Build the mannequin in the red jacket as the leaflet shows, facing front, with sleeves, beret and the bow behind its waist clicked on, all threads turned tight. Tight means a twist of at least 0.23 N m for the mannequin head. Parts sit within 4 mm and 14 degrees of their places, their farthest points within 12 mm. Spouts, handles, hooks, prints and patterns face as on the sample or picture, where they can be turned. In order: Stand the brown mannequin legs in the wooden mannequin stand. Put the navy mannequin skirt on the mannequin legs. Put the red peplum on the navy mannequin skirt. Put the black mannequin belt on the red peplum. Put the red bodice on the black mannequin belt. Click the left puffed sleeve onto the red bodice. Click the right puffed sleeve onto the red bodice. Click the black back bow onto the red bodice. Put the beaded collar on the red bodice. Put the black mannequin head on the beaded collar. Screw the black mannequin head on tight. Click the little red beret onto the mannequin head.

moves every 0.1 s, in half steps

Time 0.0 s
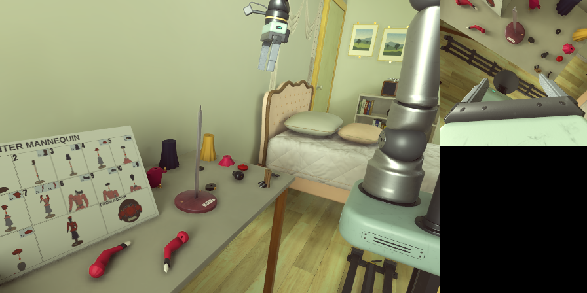C518 R531512479489599498491501600110e619459440

R500500500500500500460
R501504502499496498460
R503512505501488497460
R504522511501478495480
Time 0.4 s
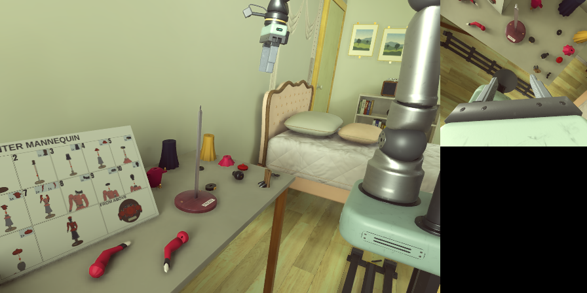C518 R532513480490600498485500599060e619458442

R506530510502470492500
R507534517501466490500
R507534517501464490500
R507536517501464490500
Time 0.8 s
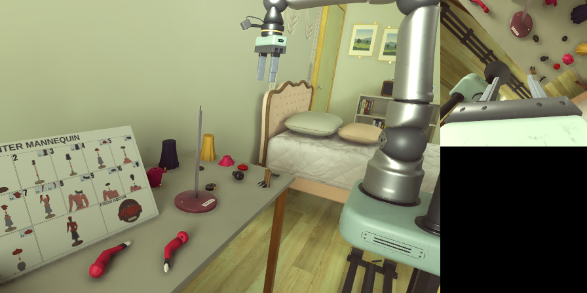C518 R533521484498600498460501592060e620458457

R506536515501464490500
R507536517503464489500
R508536518503466489500e494512561
R507536517501466490500
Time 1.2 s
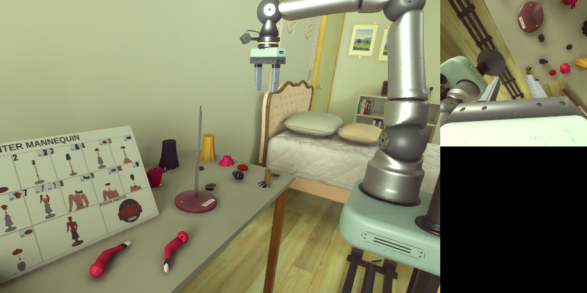C518 R535529487507600500437504578060e620460471

R508536518500464488500
R507536517500464488500
R507536517499464489500
R507534517499464489500
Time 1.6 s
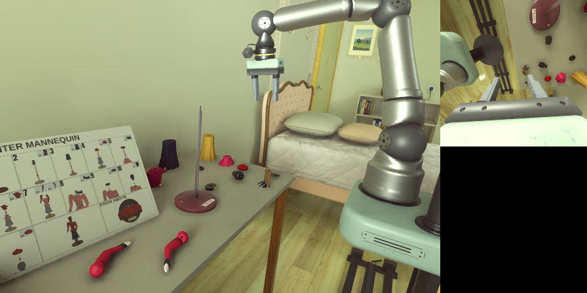C518 R536537491515599503419511557060e617463481

R507536517499464489500e488518544
R507536517497464490500e488520544
R508534518496464489500e486522540
R508534518496466489500e484522537
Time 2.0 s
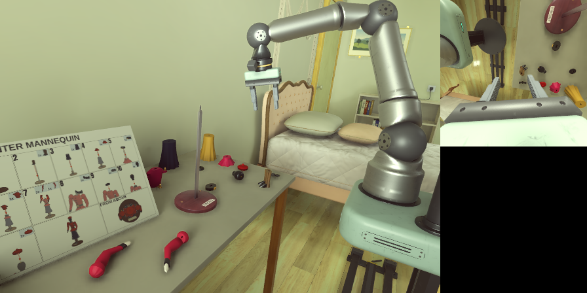C518 R538545495522597505407519533060e614468490

R507536517496466489500e484522537
R507536517496466489500e482524538
R507534517495466487500
R507534517493466488500
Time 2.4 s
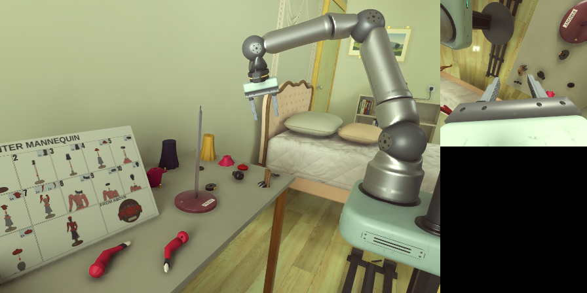C518 R539551498528596508404528510060e610473498

R507534517492466486500
R507536517492466486500
R505536518490466487500e481530536
R507534517490466487500e483532535
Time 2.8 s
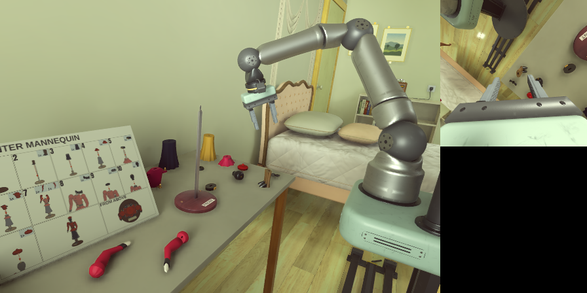C518 R541560502537593510410538480060e606479505

R507534517490466487500e481532532
R507534517489468485500
R507534517489468485500
R507534517489468485500
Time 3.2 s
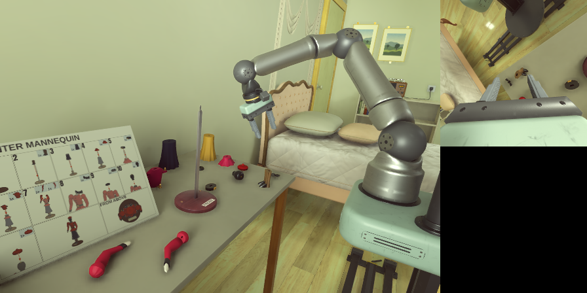C518 R543568506544589513422544455060e602486512

R507534517489468485500
R505534518487468485500e482538529
R507534517487468485500e485540530
R507536517485470486500
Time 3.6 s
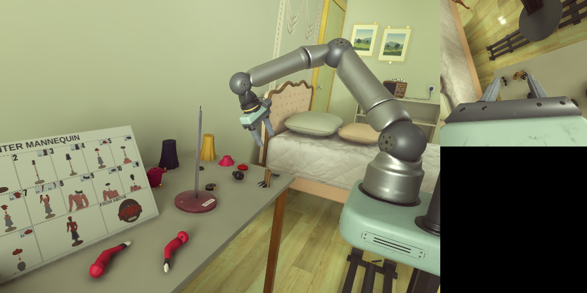C518 R544575510550585516441547434060e598493518

R507534517485470486500
R505534518484470484500e480522509
R507534517484470484500e477514500
R507534517484470484500e479518503
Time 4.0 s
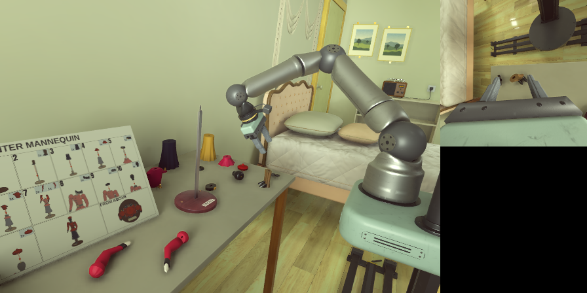C518 R546583513556581518464543417060e594499520

R507534517484472484500e477514500
R505534518482472485500e476514498
R506534515481472483500
R507534517481472483500e480524505
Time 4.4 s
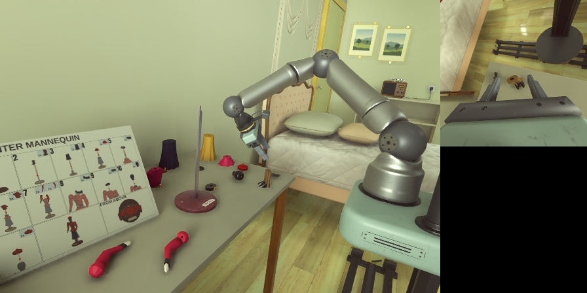C518 R547591517563575519488534407060e589503521

R505534518481474483500e475516496
R507534517483474482500e476520498
R507534517481472483500e475518496
R505534518481472483500e475516496
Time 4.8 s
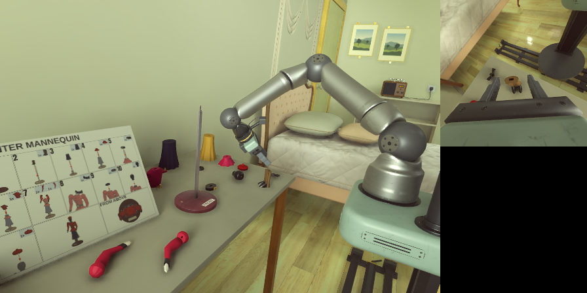C518 R549598521568570523512520403060e584507520

R505532518481474483500
R505534518481474483500e480526502
R504530516484476484500e477516492
R504524511488480486500e479510491
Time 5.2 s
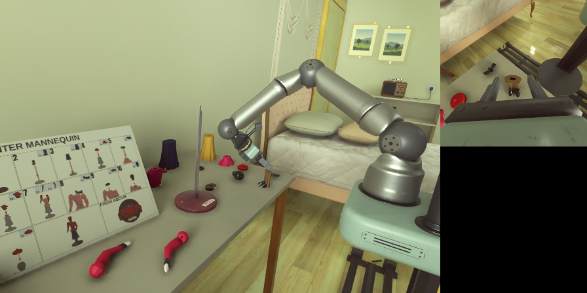C518 R550605524572564527531504405060e579512520

R503516510491486492500
R501510506495492496500
hold
hold
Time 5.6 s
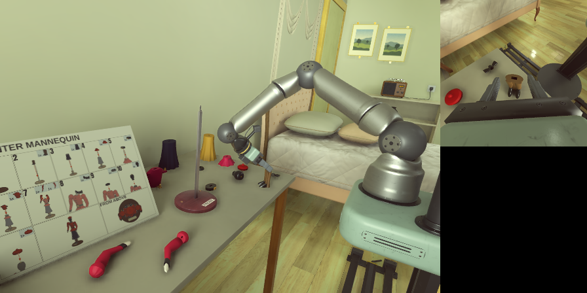C518 R550607526573563528536500407060e577514520

hold
hold
R508516502
R517532506
R520538507
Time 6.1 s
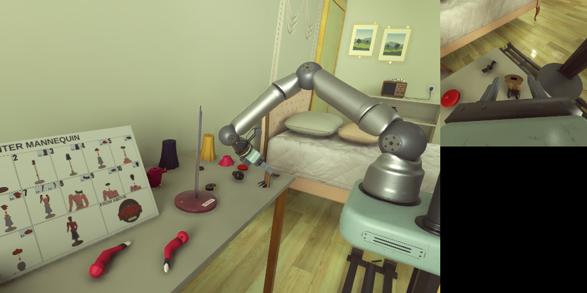C518 R552610526573563528536500407060e577515521

R517536506
R515528505
R509522504
R505512501
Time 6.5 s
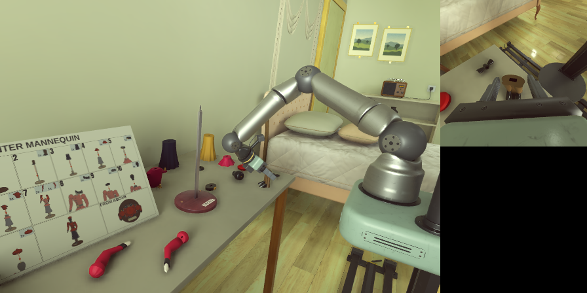C518 R555617527573563528536500407060e577518522

hold
hold
hold
R500500500500498500483
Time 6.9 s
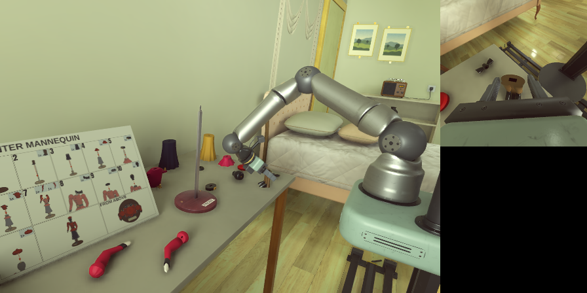C518 R555617527572563529536500407059e577518522

hold
hold
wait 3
R500478500500500500497e513488502
R497454499500498500508e517472497
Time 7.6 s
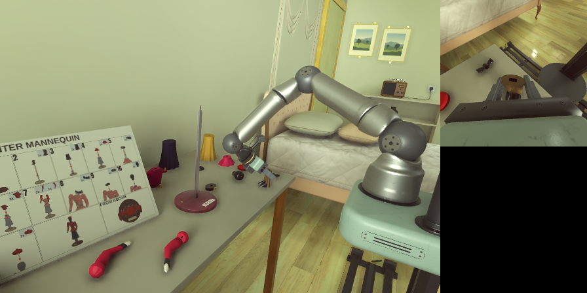C518 R555617527572563529537500407043e578517522

R493438495500488500500e514454485
R484434488500478500500e509448476
R479442484500468500500
R477452483500464500500
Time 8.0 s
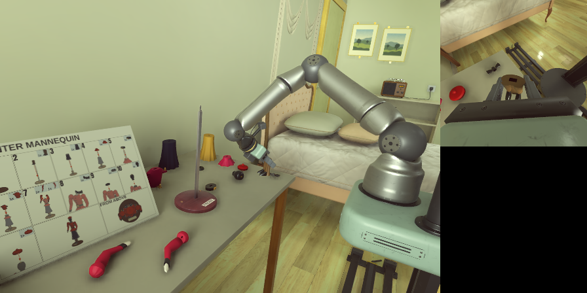C518 R553603526568563537548500412043e581507518

R475456480500462500500
R475456480499462498500
R475456480499462498500e507464475
R473458481500462500500e510466478
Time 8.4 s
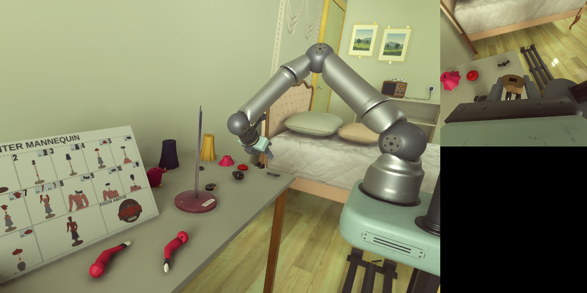C518 R547592521553563557574500433043e581498512

R473458481501464502500e514464476
R472456479500464500500e515462473
R474456478500462500500e517462474
R474458478500462500500e522462474
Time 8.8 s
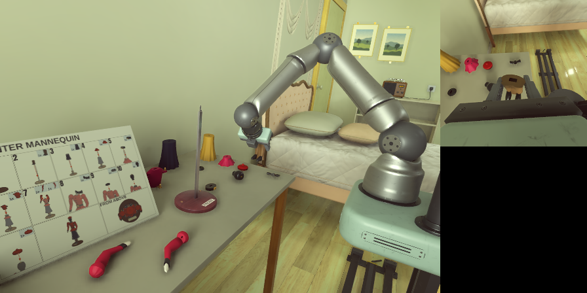C518 R541583516534563570590500456043e585490506

R474458478500462500500e525462474
R473456476500462500500e527464475
R471456477500462500500e532464475
R471458477500462500500e534464476
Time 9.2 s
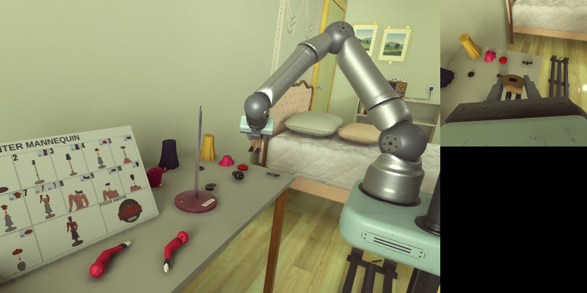C518 R535575512515563576598500480043e591482500

R473456476500462500500e537464476
R473456476500462500500e542466476
R472458475500462500500e544468477
R472458475500462500500e546470476
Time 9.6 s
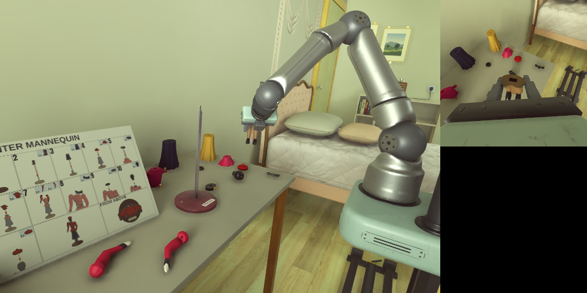C518 R528564506490563577599500513043e599474495

R472456475501462502500e547472478
R472456472500462500500e551474480
R472456472500462500500e550478483
R472458472498462501500e551484489
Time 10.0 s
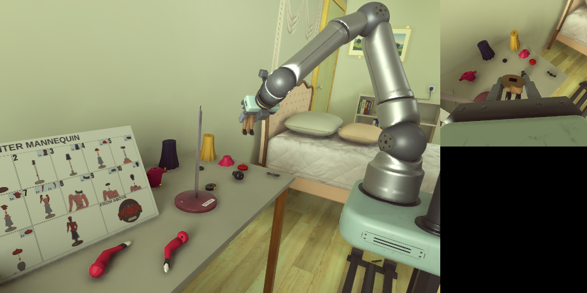C518 R522554500468563571591500541043e610469491

R472458472498462501500e550490499
R472456472500462500500e546498513
R472456472501462502500e543508526
R472458472501462502500
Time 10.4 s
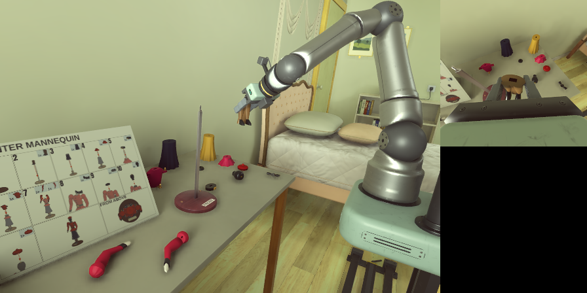C518 R516545493449563559575500566043e620468493

R474458471500462500500
R473456469500462500500
R475458468498462501500
R475458468498462501500
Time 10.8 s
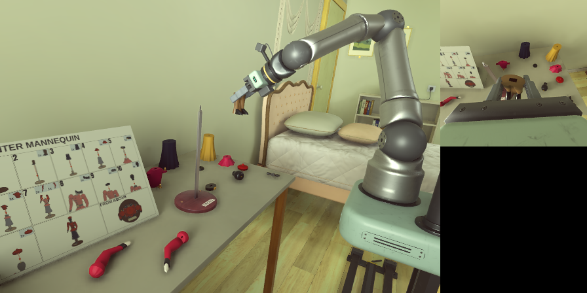C518 R511535486434563542554500584043e627473501

R477460472500464500500
R480464472500466500500
R485472478500474500500
R490482487500484500500
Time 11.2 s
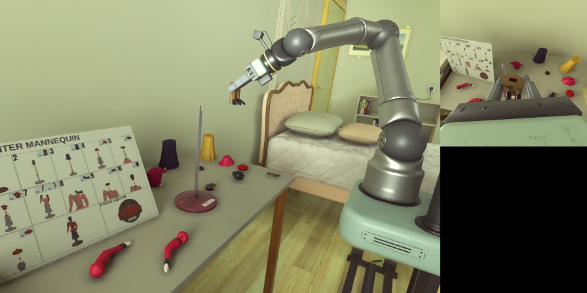C518 R507527481426563524532500595043e629478509

R493492492500492500500
R498498497
hold
hold
hold
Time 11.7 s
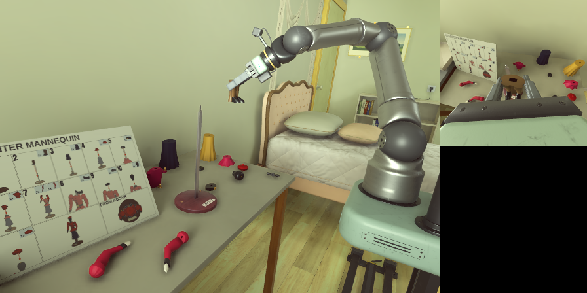C518 R506526480425563522528500596043e628479510

R478502501
R454504501
R436506500
R429504501e434500489
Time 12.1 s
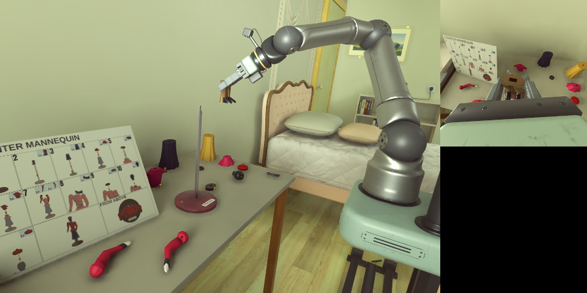C518 R497527480426563522528500596043e621478508

R423504502e429506492
R427506500e432510493
R447510500e450510497
R468514500
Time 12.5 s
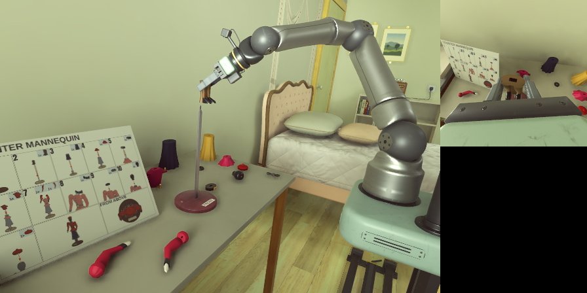C518 R483528480426563522528500596043e607480507

R487514501
R497516499
R502514499
R500512500
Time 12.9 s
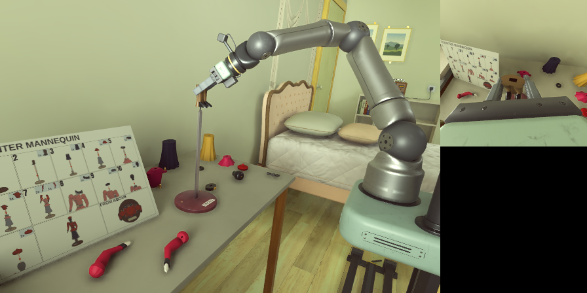C518 R481532480425563522528500596043e604481507

R501508502
hold
hold
hold
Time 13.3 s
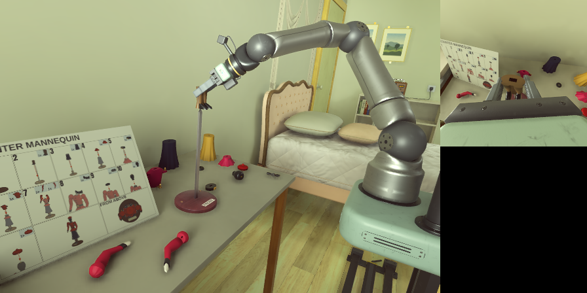C518 R481533480425563522528500596043e604481507

R500514500
R500528500
R499540498e489510509
R500548500e485514511
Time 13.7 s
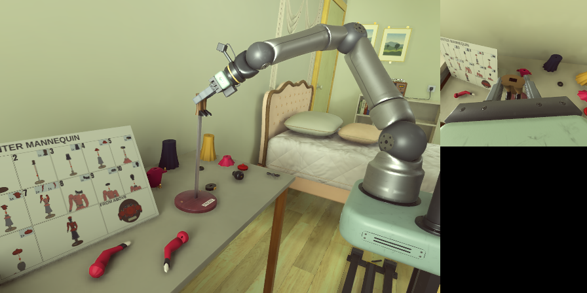C518 R481538480425563522528500596043e603482508

R500564500e479520512
R500582500e472528516
R500592500e466534522
R500594500e464542525
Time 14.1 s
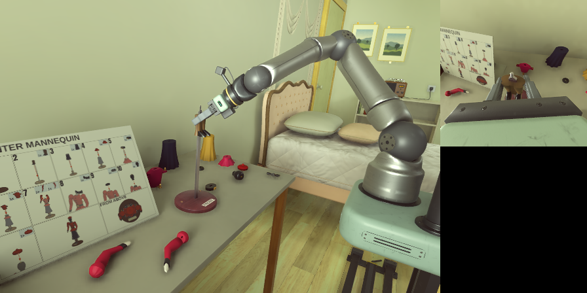C518 R481555480425563522528500596043e597488512

R500596500e460550527
R500594500e460554527
R500594500e460558527
R500594500e461564525
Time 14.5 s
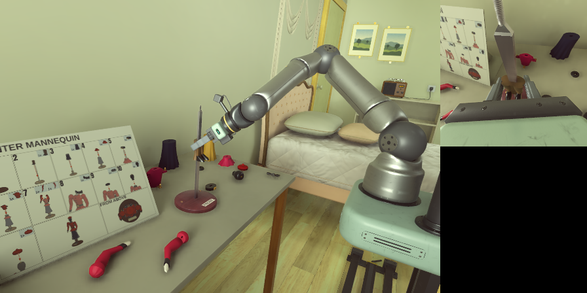C518 R481579480425563522528500596043e588499518

R500594500e463568524
R500594500e466570524
R500594500e465574520
R500590500e468574516
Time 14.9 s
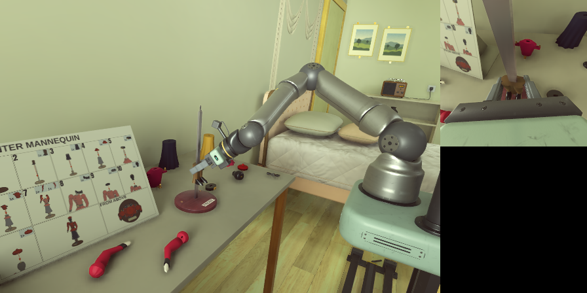C518 R481599480425563522528500596043e580515523

R500580500
R500566500
R500546500
R500528500
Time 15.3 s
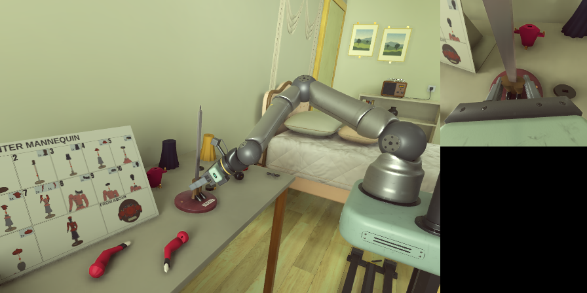C518 R481611480425563522528500596043e576526524

R500512500
R500504500
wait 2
R500502500500500500514
hold
